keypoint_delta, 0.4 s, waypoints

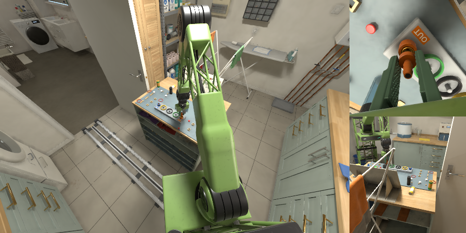R 61 838 720, 0 100 0, -91 0 -41, 24. Base. Head -8 50. Camera 1759, 0 77 64, 100 0 0

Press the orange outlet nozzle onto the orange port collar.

R500517499479499491521499510 B500500500 E501500
